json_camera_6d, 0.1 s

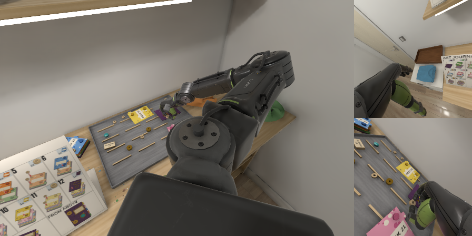R -45 -3 797, 0 71 70, -75 -47 47, 5, tips 18 32 106, 18 61 108, 6 44 68, -10 41 60, -21 40 54. L -517 190 -56, 0 71 70, 97 18 -18, 96, tips 15 12 123, 21 -106 124, 4 -106 125, -13 -107 122, -28 -104 102. Base. Head -75 45. Camera 621, 0 -71 -70
{"right": {"position": [-0.045, -0.003, 0.797], "rotation": [-0.665, 0.523, -0.533, -0.747, -0.469, 0.472], "gripper": 0.005, "thumb": [0.018, 0.032, 0.106], "index": [0.018, 0.061, 0.108], "middle": [0.006, 0.044, 0.068], "ring": [-0.010, 0.041, 0.060], "little": [-0.021, 0.040, 0.054]}, "left": {"position": [-0.517, 0.190, -0.056], "rotation": [0.258, -0.680, 0.687, 0.966, 0.181, -0.184], "gripper": 0.096, "thumb": [0.015, 0.012, 0.123], "index": [0.021, -0.106, 0.124], "middle": [0.004, -0.106, 0.125], "ring": [-0.013, -0.107, 0.122], "little": [-0.028, -0.104, 0.102]}, "base": [0.000, 0.000, 0.000], "head": [-1.309, 0.779]}

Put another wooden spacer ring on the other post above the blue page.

{"right": {"position": [-0.106, 0.009, 0.780], "rotation": [-0.612, 0.554, -0.565, -0.791, -0.430, 0.435], "gripper": 0.002, "thumb": [0.018, 0.034, 0.106], "index": [0.018, 0.058, 0.107], "middle": [0.006, 0.044, 0.068], "ring": [-0.010, 0.041, 0.060], "little": [-0.021, 0.040, 0.054]}, "left": {"position": [-0.517, 0.191, -0.055], "rotation": [0.258, -0.680, 0.687, 0.966, 0.181, -0.184], "gripper": 0.096, "thumb": [0.015, 0.012, 0.123], "index": [0.021, -0.106, 0.124], "middle": [0.004, -0.106, 0.125], "ring": [-0.013, -0.107, 0.122], "little": [-0.028, -0.104, 0.102]}, "base": [0.000, 0.000, 0.000], "head": [-1.309, 0.779]}
